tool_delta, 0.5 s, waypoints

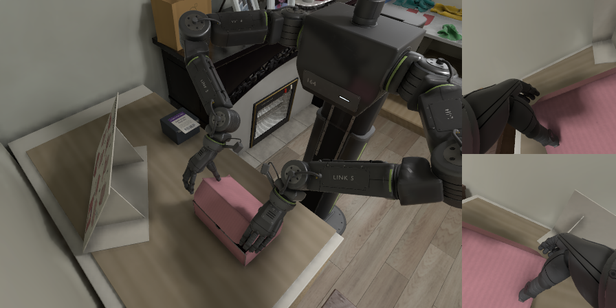R -66 669 497, 11 97 -20, -87 0 -49, 78, tips 13 -6 105, 18 84 105, 3 85 105, -11 85 102, -23 85 88. L 70 668 349, -19 97 13, 57 0 82, 78, tips 13 6 104, 18 -85 105, 3 -85 105, -11 -85 102, -23 -84 88. Base. Camera 824, 1 73 68, 100 -2 0

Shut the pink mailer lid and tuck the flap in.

R510494506512492476488t500508502i500495501m500497500r500494500l500495502 L510506506488492524489t500492501i500505501m500504500r500505500l500504502 B500500500
